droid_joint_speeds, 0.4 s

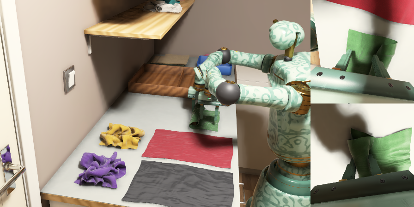R joints 108 21 -96 96 122 -101 19, 527 -59 16, 2 1 -100, -100 6 -2, 32. L joints 115 28 -98 111 129 -101 22, 464 81 47, -1 1 -100, 100 -4 -1, 56. Torso joints 193. Base. Camera 466 1579 740, 16 -91 -39, -98 -19 3

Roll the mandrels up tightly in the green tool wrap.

[0.00, 0.00, 0.00, 0.00, 0.00, 0.00, 0.00, 0.73, -0.04, -0.13, 0.04, -0.44, 0.06, -0.09, -0.27, 0.49, 0.000, 0.000, 0.000, 0.000]
